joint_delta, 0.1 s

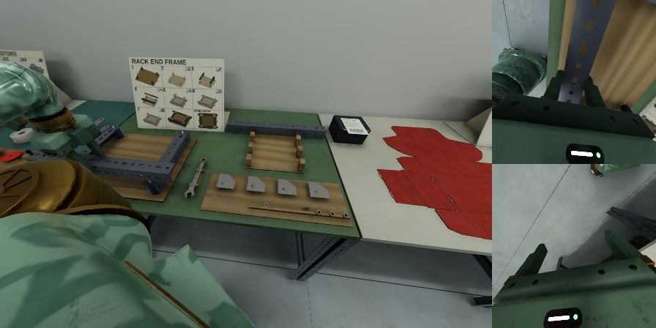R joints 41 122 -22 122 148 -99 47, 341 -457 208, 0 -1 -100, 0 100 -1, 110. L joints 109 141 -84 118 133 -123 -37, 132 601 114, 1 1 -100, 82 57 1, 40. Torso joints 219. Base. Head 42 46. Camera 179 55 448, 51 47 -72, 67 -74 0

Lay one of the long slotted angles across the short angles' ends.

R498498500499498500500500 L519527483480479497458490 B500500500 E499500
